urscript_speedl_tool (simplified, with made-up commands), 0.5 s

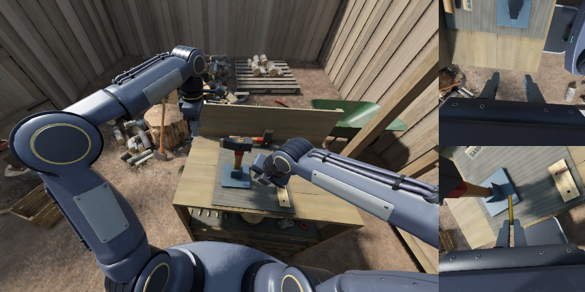R 144 463 296, -11 93 35, 84 28 -47, 7. L -84 343 430, -1 100 0, -8 0 -100, 45. Base. Camera 664, 0 71 70, 100 0 0

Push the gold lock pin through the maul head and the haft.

right: speedl(in_tool([-0.016, -0.082, -0.038, -0.06, 0.42, -0.58]), a=5)
right: rq_move(255)
left: speedl(in_tool([0.000, 0.000, 0.000, 0.00, 0.00, 0.00]), a=5)
left: rq_move(150)
set_base([0.000, 0.000, 0.000])
